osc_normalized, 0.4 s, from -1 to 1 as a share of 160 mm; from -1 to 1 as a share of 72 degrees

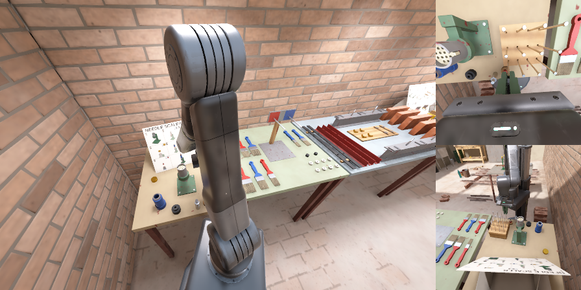R 355 162 184, 2 -1 -100, 42 -91 2, 5. Base. Camera -87 17 768, 74 14 -66, 19 -98 0

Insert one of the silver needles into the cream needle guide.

[0.004, 0.000, 0.306, 0.000, 0.000, 0.000, 1.00, 0.000, 0.000, 0.000]
